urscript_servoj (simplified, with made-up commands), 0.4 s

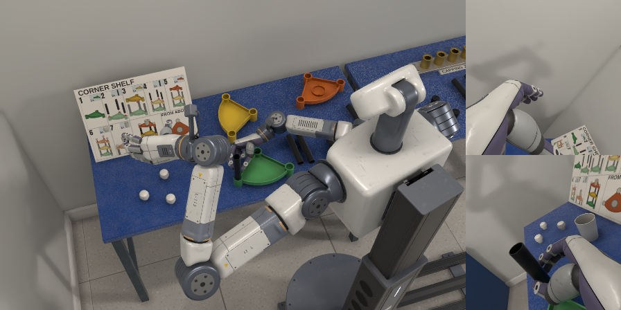R joints 36 -1 -49 56 97 -53 -11, 480 192 107, -61 67 -43, 73 68 0, 19, tips 15 30 124, 23 64 125, 6 64 125, -10 43 55, -22 42 51. L joints -18 76 75 134 54 -100 115, 394 500 617, 89 -9 -45, -11 -99 -3, 96, tips 15 12 123, 21 -106 124, 4 -106 125, -13 -107 122, -28 -104 102. Torso joints 726. Base. Camera -434 703 1632, 51 -28 -81, -52 -86 -3
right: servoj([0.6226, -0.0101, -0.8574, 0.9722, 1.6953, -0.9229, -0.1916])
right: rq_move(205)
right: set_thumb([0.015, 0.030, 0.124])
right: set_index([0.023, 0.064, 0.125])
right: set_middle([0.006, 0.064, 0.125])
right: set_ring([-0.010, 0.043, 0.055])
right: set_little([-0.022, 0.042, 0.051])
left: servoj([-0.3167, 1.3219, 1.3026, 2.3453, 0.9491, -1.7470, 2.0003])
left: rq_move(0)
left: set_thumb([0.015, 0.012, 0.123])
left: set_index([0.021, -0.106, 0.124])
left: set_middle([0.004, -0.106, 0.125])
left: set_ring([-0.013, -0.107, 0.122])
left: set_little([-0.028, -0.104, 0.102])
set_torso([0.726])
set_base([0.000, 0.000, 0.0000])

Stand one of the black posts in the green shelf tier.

right: servoj([0.6183, -0.0247, -0.8481, 0.9303, 1.7048, -0.9277, -0.2328])
right: rq_move(242)
right: set_thumb([0.015, 0.035, 0.123])
right: set_index([0.023, 0.061, 0.124])
right: set_middle([0.006, 0.061, 0.124])
right: set_little([-0.021, 0.042, 0.051])
